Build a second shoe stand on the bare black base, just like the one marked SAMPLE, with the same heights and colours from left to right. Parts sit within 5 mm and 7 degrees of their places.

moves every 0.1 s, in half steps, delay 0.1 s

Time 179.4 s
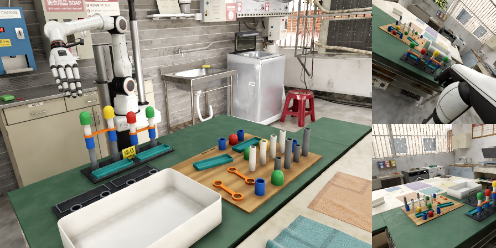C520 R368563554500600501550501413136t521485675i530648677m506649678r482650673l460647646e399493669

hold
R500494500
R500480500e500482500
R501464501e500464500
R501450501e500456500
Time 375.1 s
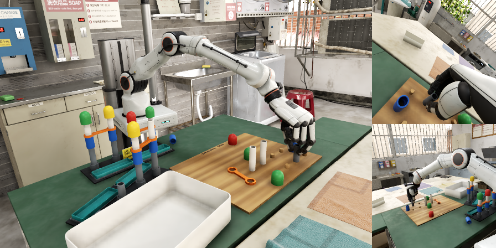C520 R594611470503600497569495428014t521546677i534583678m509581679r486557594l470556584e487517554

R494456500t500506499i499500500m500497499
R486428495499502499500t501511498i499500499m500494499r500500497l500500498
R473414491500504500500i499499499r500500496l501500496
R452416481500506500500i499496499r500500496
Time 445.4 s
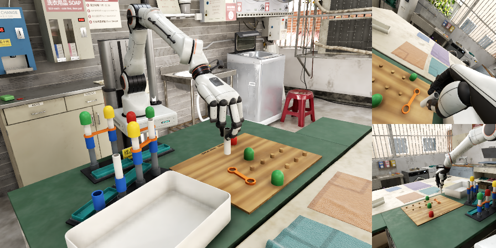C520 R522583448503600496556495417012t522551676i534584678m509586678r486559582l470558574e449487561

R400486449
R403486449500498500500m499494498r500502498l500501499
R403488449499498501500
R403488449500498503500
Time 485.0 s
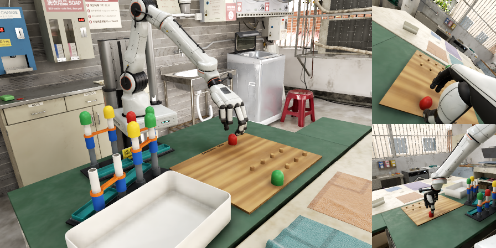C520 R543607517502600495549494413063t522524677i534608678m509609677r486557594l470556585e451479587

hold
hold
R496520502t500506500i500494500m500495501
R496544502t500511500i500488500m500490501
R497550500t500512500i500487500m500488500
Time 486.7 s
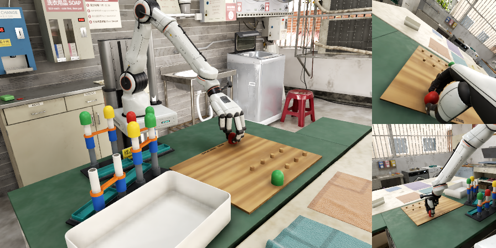C520 R543613517502600495549495413030t522540676i534592678m509592678r486558585l470558577e453480586

R481398485500498500500t501514497i499493499m500493498r499501496l500501497
R472398477t501516496i499492498m500492497l500501497
R465400468501496501500r499502498
R454408458501496501500t501514497i499493498m500493497r500502499
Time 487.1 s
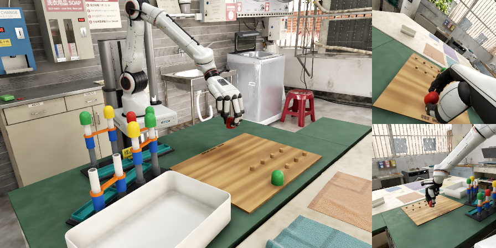C520 R539592513503600495550494414029t522541676i534591678m509591678r486559580l469559573e440477592

R447416451501496501500t501513497r500502499
R441424443500494500500t501512497i499494499m500494498
R437432439500492500500i499495499
R432442435499492501500t501511497
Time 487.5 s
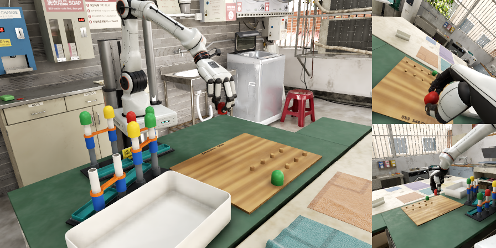C520 R528575502503600496554494416030t522540676i534591678m509591678r486561580l469559572e432475597

R428446431499492501500t501510498m500495498
R426456430501490501500
R425460428500490500500i500495499
R423468427499490501500t500510498
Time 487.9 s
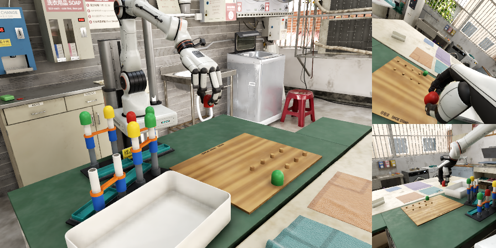C520 R512564487504600497560495420030t522540676i534591678m509591678r486561580l469559572e431475596

R423472427499490501500t500509498i499496499
R423476424499488501500m500496499
R420478424499488501500t501508499
R420482424499488501500
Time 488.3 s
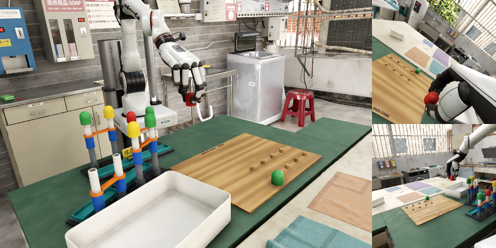C520 R496558471504600497566495425030t522540676i534591678m509592678r486561580l469559572e432476589

R423486427499490501500t501507498i500497499
R420488424499490501500t500506498m500497498
R420490424500490500500t500504499i500498500m500498499r500500501l500500501
R420492424500490500500t500506499i499498499m499497499r500500502l501499502
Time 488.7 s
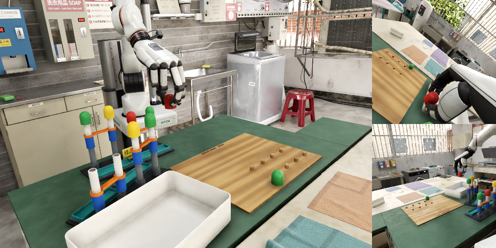C520 R479556454505600497573495431031t522539676i534591678m509591678r486561580l469559572e431479575

R423494424500490500500t501510498i499495499m499495499
R422496423499490501500t501511497m500494498r499500499l501500500
R422502425499492501500t501511498i499494499r499501498l500501499
R423512427500492500500
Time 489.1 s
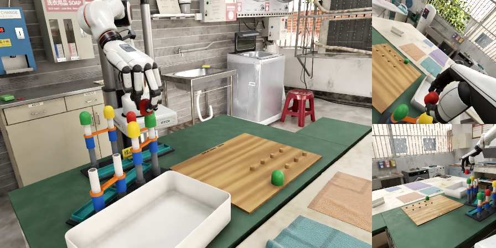C520 R462555438505600498578495438030t522540676i534592678m509591678r486560581l469559573e428487557

R428524431500494500500t500510498
R439540442500496500500t500509498i500496499m500495499l500500499
R453552457t500507499i500497499m500496499
R472552474497498500500t500505499m500497499l501500500
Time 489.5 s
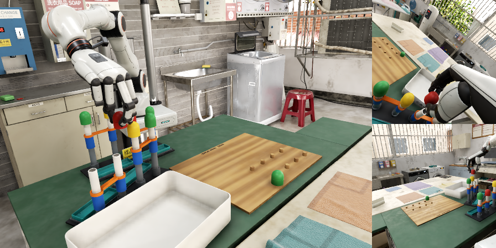C520 R447562424505600499581495441030t522540676i534591678m509591678r485561580l468559572e422498542

R490540491t500504499i499498499r500499502l501499502
R499520501t500503499m500498499r500498503l502499503
Ri500499500r500498504l501498504
Rt501506499i500498500r500499503l501499503
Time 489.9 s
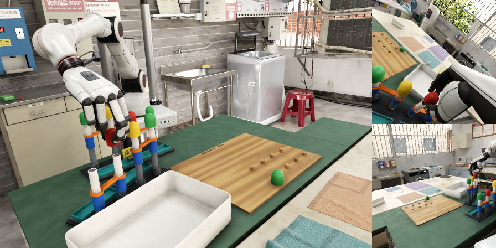C520 R444570421506600498581494442031t522539677i534591678m509591678r485559582l469558575e422499541

R501496501t501509498i499496499m500496498r500500501l501500501
R501500501t501509498r500501497l500501498
R500514503499500501500l500501497
R502526504r500501497l500501497
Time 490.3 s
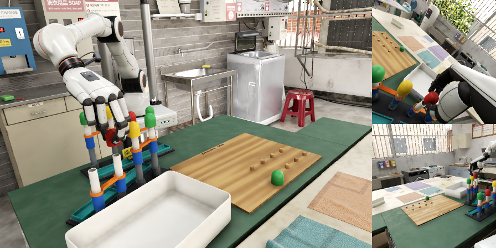C520 R444570421505600498581494442030t522540676i534591678m509591678r486560583l469558575e422499541

R503530503497500500500t501509498m500495499r500501497
R501528501496500502500t501510498i500495499
R500520503
R500514503t500509498r500501499
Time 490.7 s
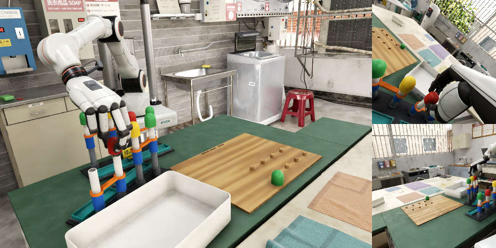C520 R445577421504600496581494442030t522540676i534591678m509591678r486560580l469559573e422499541

R500516503t500508498i499496499
R500520503t500507498i499497499m499496498
R500522503t500506499
R500522503m500497499r500500501l501500501
